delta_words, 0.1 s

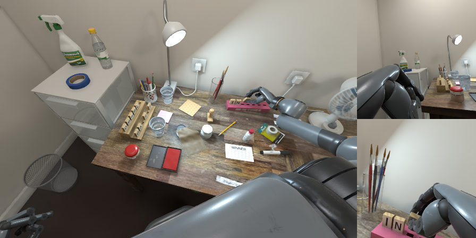R 387 550 574, -52 77 38, 6 -41 91, 7, tips 17 33 124, 24 58 124, 6 57 125, -14 43 56. L -386 502 33, 43 64 63, 32 55 -77, 0, tips 24 -44 81, 23 -47 124, 6 -44 75, -13 -40 67. Base. Head -22 52. Camera 637, 0 79 62, 100 0 0

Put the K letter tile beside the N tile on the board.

R left 3 down 9 away 1 tipaway 2 tipright 1 close 7t502513496i499492497m500496498r500500500 L right 0t500500499i500500500m500500500r500500500 B500500500
